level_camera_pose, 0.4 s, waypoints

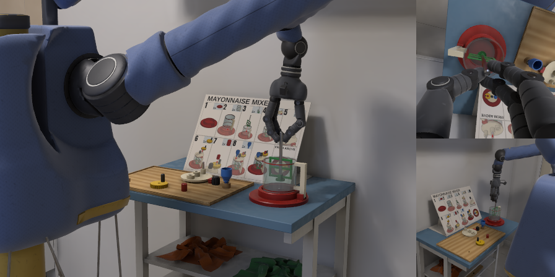R 223 320 1704, -11 99 -2, -91 -9 40, 0, tips 0 -11 176, 15 12 178, -15 1 176. Camera 514, 0 19 98, 100 0 0
R556580676489599498409491540000t500500500i500500500m500500500

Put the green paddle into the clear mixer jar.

R556589676489599499409491540000t500511495i500486494m500494497
